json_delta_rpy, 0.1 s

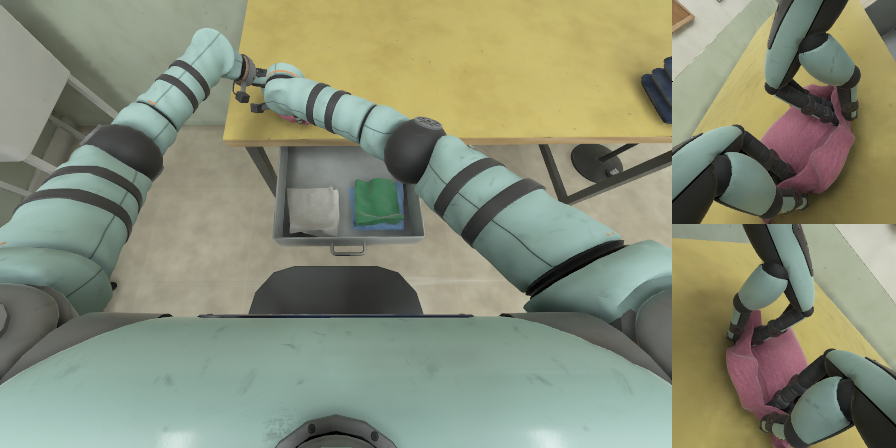R 617 100 816, 4 -1 -100, 99 -11 4, 0, tips 14 28 104, 18 40 105, 2 41 105. L 665 167 817, 2 -3 -100, -61 79 -4, 4, tips 13 -28 106, 18 -45 106, 6 -45 104. Base. Head 0 63. Camera 125 1 1323, 32 0 -95, 0 -100 0

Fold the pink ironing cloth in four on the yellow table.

{"right": {"position": {"x": -0.4, "y": 0.1, "z": 2.0}, "rotation": {"roll": -0.5, "pitch": -0.1, "yaw": -1.4}, "middle": {"middle_x": -0.2, "middle_y": -1.2, "middle_z": -0.2}}, "left": {"position": {"x": -0.1, "y": 0.7, "z": 1.7}, "rotation": {"roll": 0.4, "pitch": -0.1, "yaw": -1.5}, "grip": 0.00}}
